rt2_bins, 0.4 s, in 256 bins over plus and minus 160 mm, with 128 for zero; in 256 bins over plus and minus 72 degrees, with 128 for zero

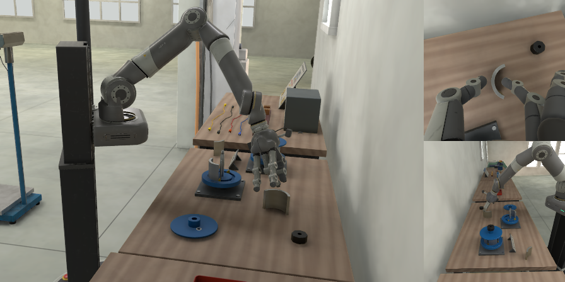R 579 -377 933, 31 -36 -88, -68 -73 5, 31, tips 0 -28 176, 30 122 159, 0 26 178, -30 123 159. Base. Camera -3 -1668 1508, 24 92 -31, 97 -24 4

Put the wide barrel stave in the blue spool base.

0 128 127 125 128 128 128 204 128 128 128 128 128 128 128 128 128 128 128 128 128 128 128
